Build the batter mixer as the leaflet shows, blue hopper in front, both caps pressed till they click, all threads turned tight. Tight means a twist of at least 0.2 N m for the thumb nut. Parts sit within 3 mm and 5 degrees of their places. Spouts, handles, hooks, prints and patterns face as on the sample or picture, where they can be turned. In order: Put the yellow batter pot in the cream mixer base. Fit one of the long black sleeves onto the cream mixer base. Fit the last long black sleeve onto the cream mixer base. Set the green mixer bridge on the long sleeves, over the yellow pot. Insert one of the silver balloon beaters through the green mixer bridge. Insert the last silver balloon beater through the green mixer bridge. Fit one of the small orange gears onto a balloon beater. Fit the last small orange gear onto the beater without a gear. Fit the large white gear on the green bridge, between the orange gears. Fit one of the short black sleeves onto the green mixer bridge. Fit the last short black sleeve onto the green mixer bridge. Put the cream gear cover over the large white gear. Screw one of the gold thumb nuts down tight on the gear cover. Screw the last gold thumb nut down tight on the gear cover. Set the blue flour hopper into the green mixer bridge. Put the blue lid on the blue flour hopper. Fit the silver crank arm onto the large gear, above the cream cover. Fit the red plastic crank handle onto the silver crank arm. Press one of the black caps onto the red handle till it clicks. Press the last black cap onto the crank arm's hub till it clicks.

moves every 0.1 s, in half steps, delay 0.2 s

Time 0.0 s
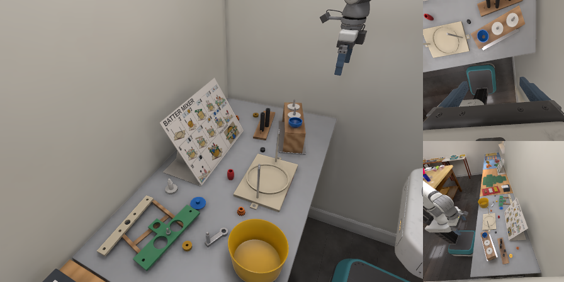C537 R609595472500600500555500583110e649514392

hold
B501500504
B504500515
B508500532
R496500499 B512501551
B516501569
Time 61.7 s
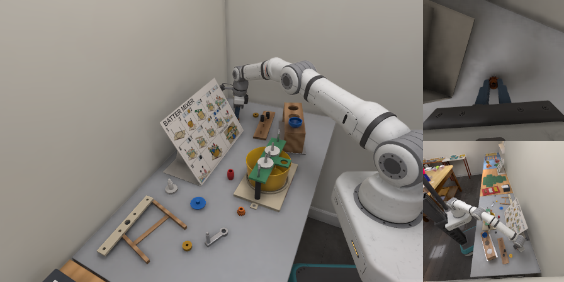C537 R523676541488599501503500600016e570590460

R550420413500470500500
R553426403498466499500
R552434397498462499500
R551438392498460499500
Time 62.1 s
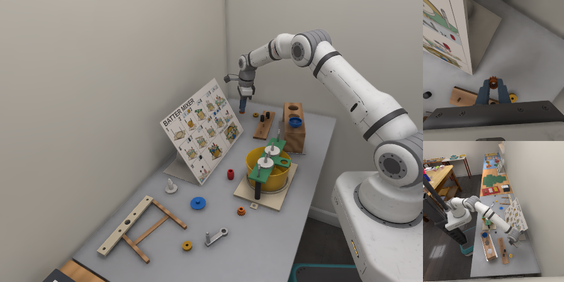C537 R533659524488599499482499598016e576560450

R547440387498458499500
R541444385498456499500
R535448383498456499500
R530452380498456499500
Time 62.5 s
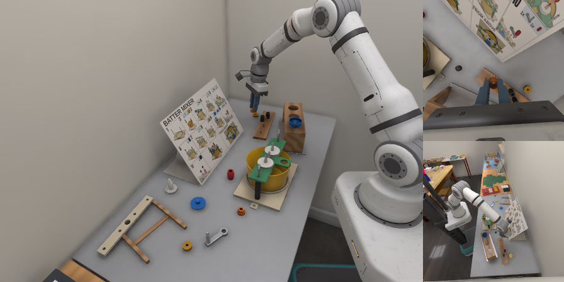C537 R542648503489599496457499590016e583538434

R523456375498458499500
R519458374498458499500
R513464373498460499500
R507470371498462499500
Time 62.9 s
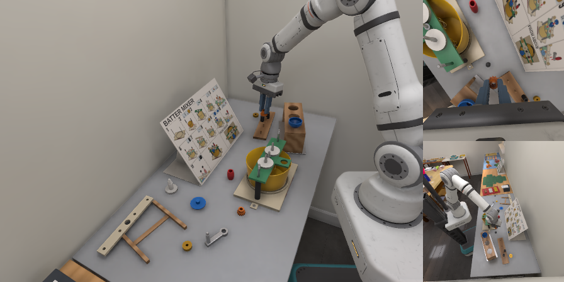C537 R548638477491599493431499573016e590523414

R499482371498464499500
R495496377497468501500
R494518406497476501500
R494534442498484499500
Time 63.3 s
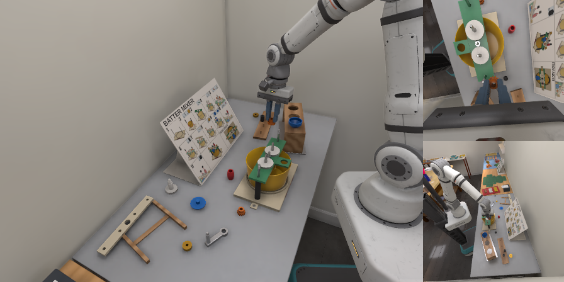C537 R549633450494599491414499551016e596516396

R494534474498492499500
R497524493
R500512500
hold
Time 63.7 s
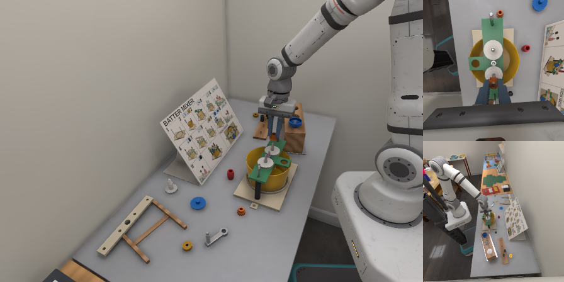C537 R548640439495599489409500542016e594516396

hold
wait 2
R500502500
R500508500500502500500
R500510500
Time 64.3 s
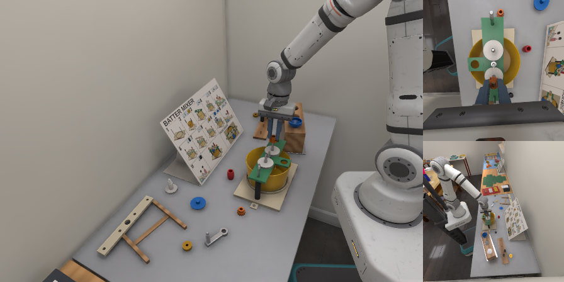C537 R548641439495599489409500542016e593516396

R500512500
R500512500
R500512500
R500510500
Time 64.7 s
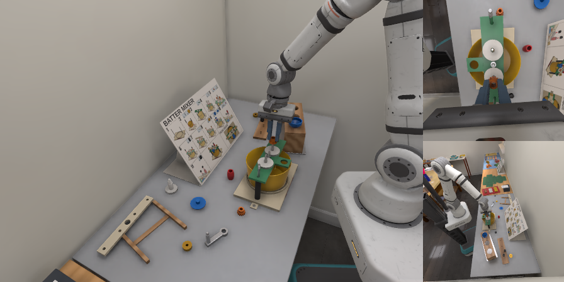C537 R548643439495599489410500543016e592517398

R500510500
R500512500
R500512500
R500512500
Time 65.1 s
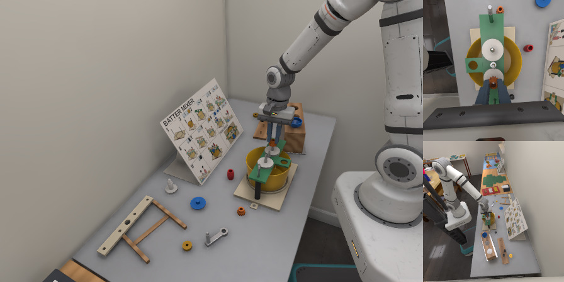C537 R548646439495599489410500543016e591518399

R500510500
R500510500
R500510500
R501512498
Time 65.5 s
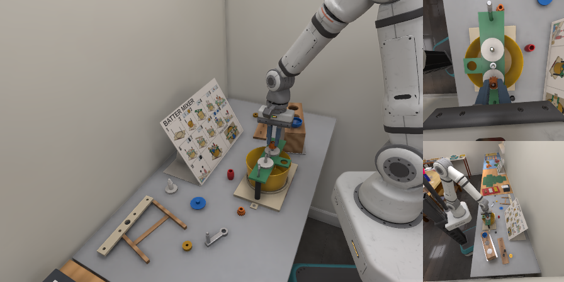C537 R548648439495599489410500543016e589519401

R500512500
R500510500
R499506502
R502502501500500500514
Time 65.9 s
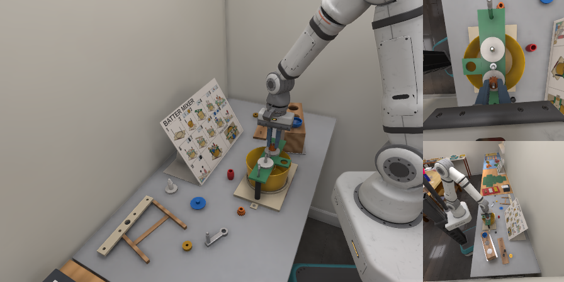C537 R548651439495599489410500543016e588519402

hold
R500498500
hold
hold
